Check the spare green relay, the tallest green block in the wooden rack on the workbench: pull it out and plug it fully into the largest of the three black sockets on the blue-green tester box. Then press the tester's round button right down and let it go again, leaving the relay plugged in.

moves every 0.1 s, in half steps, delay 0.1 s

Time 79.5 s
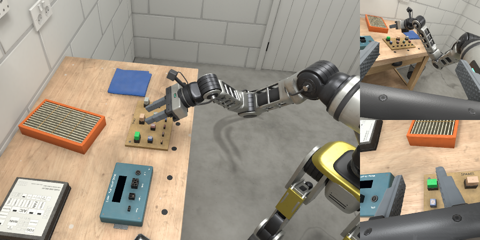C546 R482673421417555499498500600045e573689455 L608619328434507575574487566110e673681279

R477546506499516492500e474442544
R487530505500510494500e480464520
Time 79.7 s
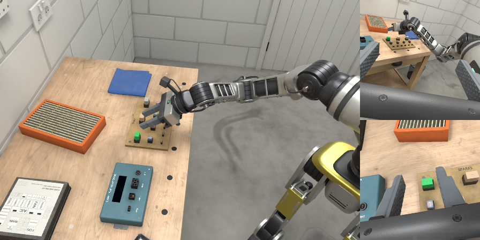C546 R479680422419559505507500600045e570680465 L608619328434507575574487566110e673681279

R492516503500506496500e488482509
R498506501
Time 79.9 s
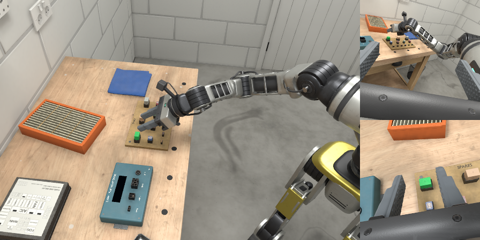C546 R477683423421560508510500600045e568676467 L608619328434507575574487566110e673681279

hold
R500500500
hold
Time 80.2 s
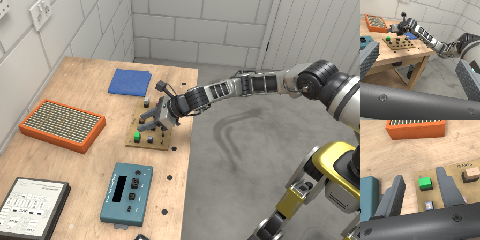C546 R477683423421560508510500599045e567675468 L608619328434507575574487566110e673681280

R496512500e500494506
R488532502500500500495e499484515
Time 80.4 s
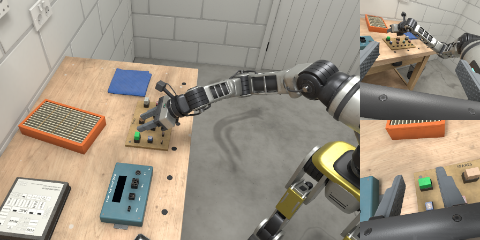C546 R477683423421560508510500599045e567675468 L608619328434507575574487566110e673681280

R482548504e495470521
R480552503500500500490e487458524
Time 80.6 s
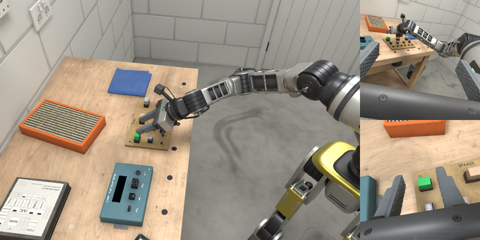C546 R475688423421561509510500599040e567673469 L608619328434507575574487566110e673681279

R481546501e484458519
R485536501498500501495e483464513
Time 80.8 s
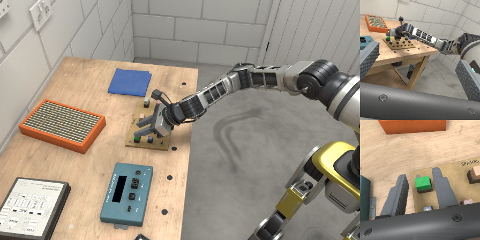C546 R473693423421560509510499599035e566669471 L608619328434507575574487566110e673681280

R490524502e488472509
R496514501e493484505
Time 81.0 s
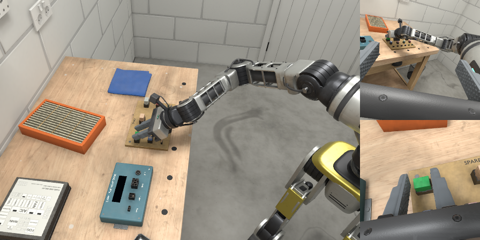C546 R472697424421560508511500599030e564665473 L608619328434507575574487566110e673681280

R498506501e496492501
hold
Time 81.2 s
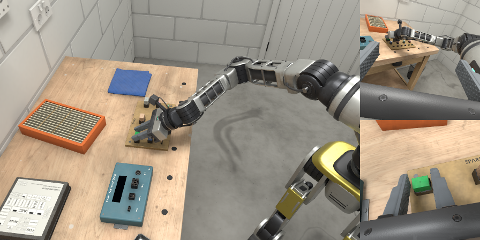C546 R471698424421560508510500599030e563663473 L608619328434507575574487566110e673681280

hold
R500500500500500500470
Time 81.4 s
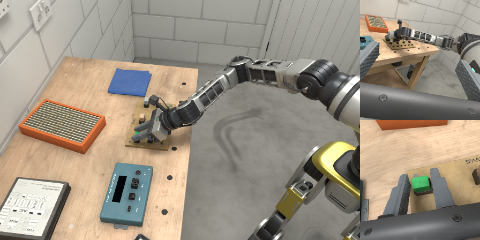C546 R471698424421560508510500599030e563662473 L608619328434507575574487566110e673681280

hold
hold
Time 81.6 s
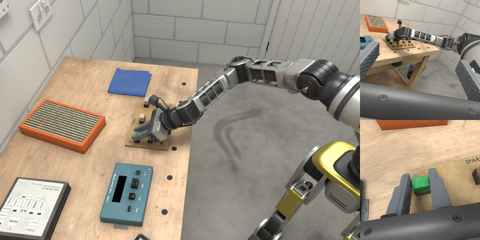C546 R471698424421560508510500599022e563662473 L608619328434507575574487566110e673681280

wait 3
R500492500
R500484500501500502500
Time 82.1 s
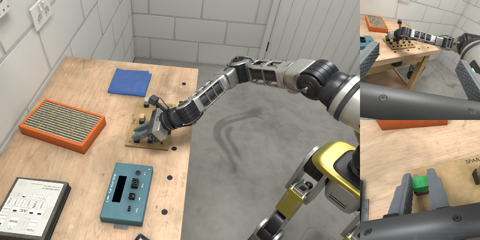C546 R471698424421560508510500599022e563663473 L608619328434507575574487566110e673681280

R500470500501500504500
R500454500501500508500
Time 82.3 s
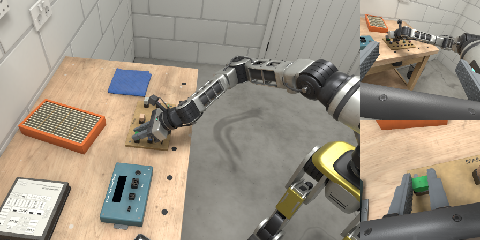C546 R471698424421561508510500599022e563662473 L608619328434507575574487566110e673681280

R500438500501500508500
R500430496502500506500e486466507
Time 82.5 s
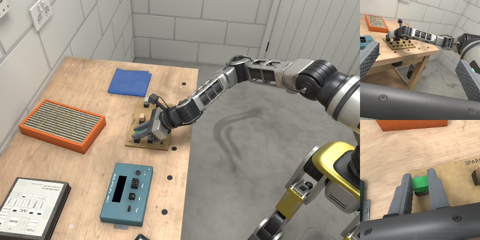C546 R471695424420559508510501599022e563662474 L607619328434507575574487566110e673681279

R504462477501500497500
R500472455
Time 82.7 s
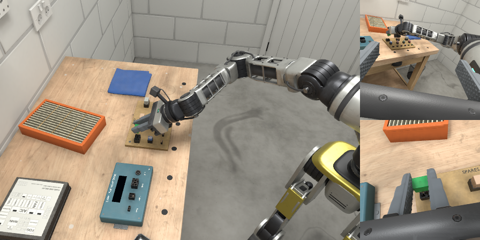C546 R472688423419558508510500599022e561658475 L608619328434507575574487566110e673681280

R505478432499500498500
R507486414
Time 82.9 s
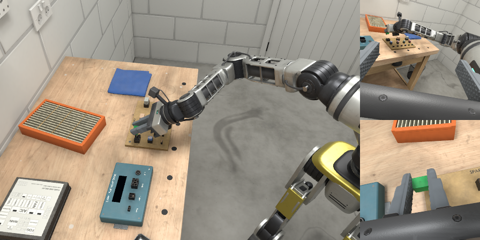C546 R472685417420559509511500599022e558658472 L608619328434507575574487566110e673681279

R506494402499498498500e456532427
R505498394e446500428
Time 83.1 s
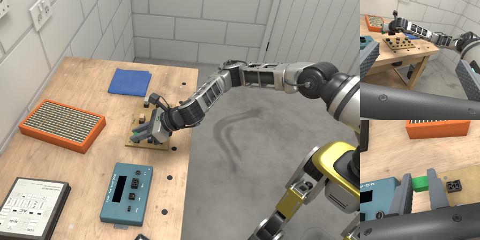C546 R473684407420560508511500599022e554662466 L608619328434507575574487566110e673681279

R507500393e444480429
R508506395e449478425
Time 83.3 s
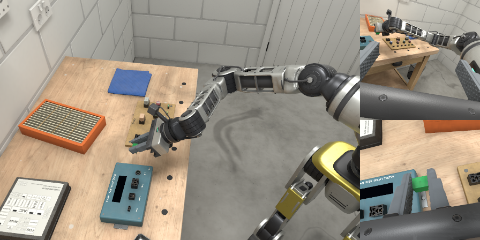C546 R473684396420560508510500599022e548663458 L608619328434507575574487566110e673681279

R507510408499500498500e459482430
R505512428e472488442
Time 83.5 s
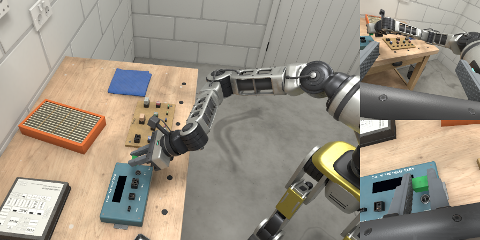C546 R474685385420560508510500599022e543660450 L608619328434507575574487566110e673681279

R503512452e484494461
R503512473e492496479
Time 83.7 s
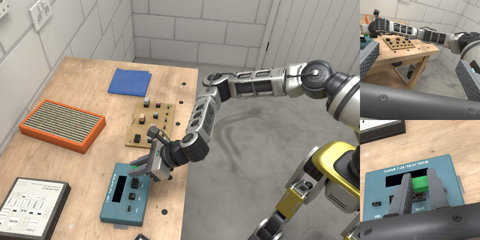C546 R474686378421560509511500599022e539659443 L608619328434507575574487566110e673681280

R501508487
hold
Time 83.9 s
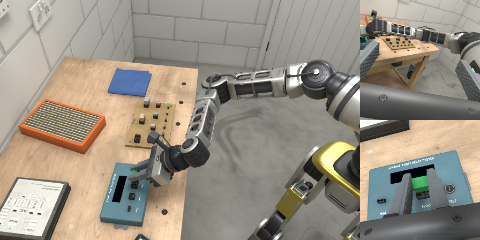C546 R474687375421560508510500599022e538659440 L608619328434507575574487566110e673681280

hold
R500504500
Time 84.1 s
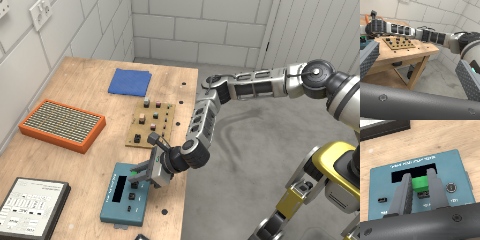C546 R474687375421560508510500599022e538659440 L608619328434507575574487566110e673681280

R500506500
R500510500e498494505
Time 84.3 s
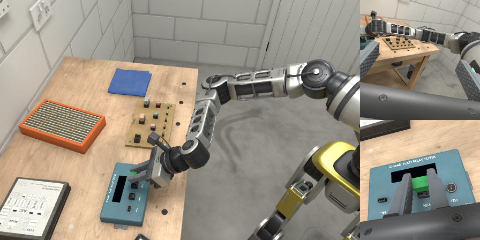C546 R474688375421560508510500599022e538659440 L608619328434507575574487566110e673681280

R501514502e498492505
R501516502e500496504
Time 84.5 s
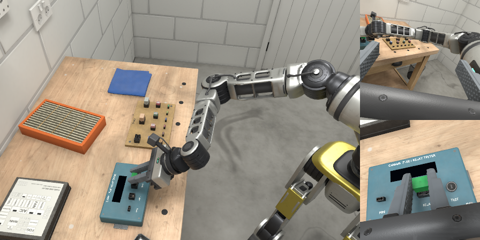C546 R475689375421560508510500599022e538658440 L608619328434507575574487566110e673681280

R500520500e501500502
R500524500499500498500
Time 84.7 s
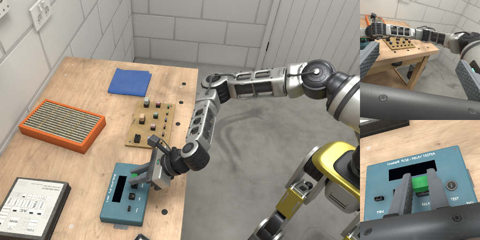C546 R475690375420560508510500599022e538658440 L608619328434507575574487566110e673681280

R500532500500498496500
R500540500500498494500
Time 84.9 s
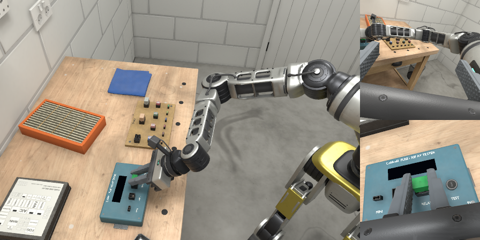C546 R475691375420560508510501599022e538658440 L608619328434507575574487566110e673681280

R500550500500500489500
R502558499501500487500
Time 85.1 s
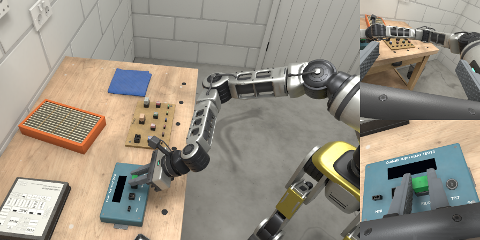C546 R475692375420560507510501599022e538658440 L609619328434507575574488566110e673681280

R502558499
R502560499
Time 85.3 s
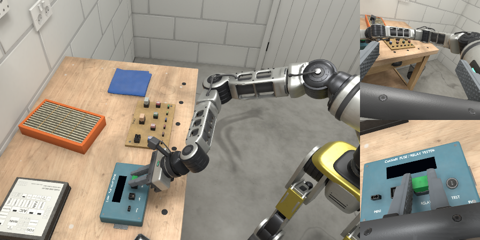C546 R475693375421560508510501599022e538659440 L609619328434507575574488566110e673681280

R502558499
R502544499500498489500
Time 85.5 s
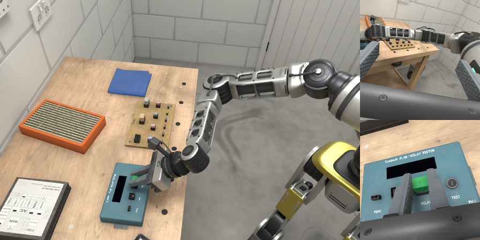C546 R475693375420560508511501599022e538659440 L609619328434507575574488566110e673681280

R500528500502498493500
R500512500502498495500
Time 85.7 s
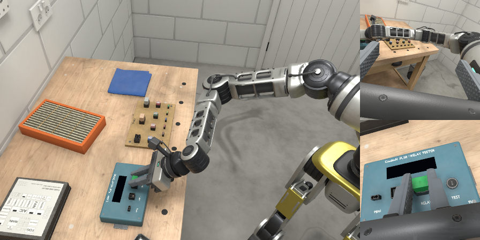C546 R475693375420560508511501599022e538659440 L609619328434507575574488566110e673681280

R500500500502498499500e494486502
R500496500
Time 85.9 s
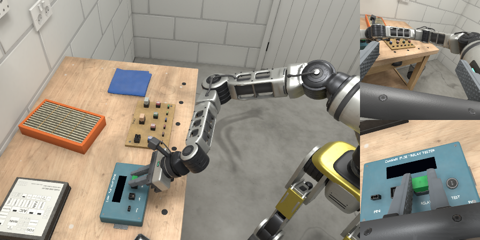C546 R475693375420560508510501599022e538659440 L608619328434507575574487566110e673681280

hold
hold
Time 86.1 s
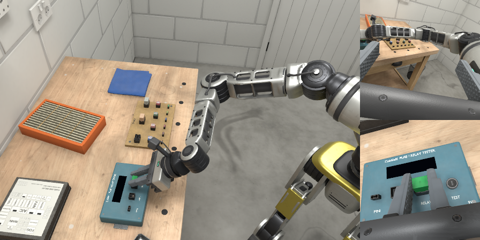C546 R475693375421560508510500600022e538657440 L608619328434507575574487566110e673681279

hold
R500500500500500500500
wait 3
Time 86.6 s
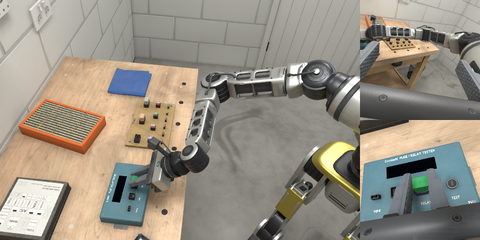C546 R475693375421560508510500600022e538657440 L608619328434507575574487566110e673681279

R500500500500500500513
hold
hold
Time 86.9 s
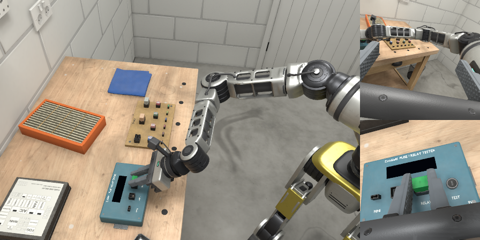C546 R475693375421560508510500600026e538657440 L608619328434507575574487566110e673681279

hold
R500500500
R501486502501500502500
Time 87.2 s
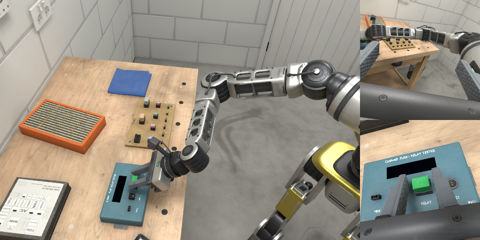C546 R475692375421560508510500600035e538657440 L608619328434507575574487566110e673681279

R501468502
R502466516
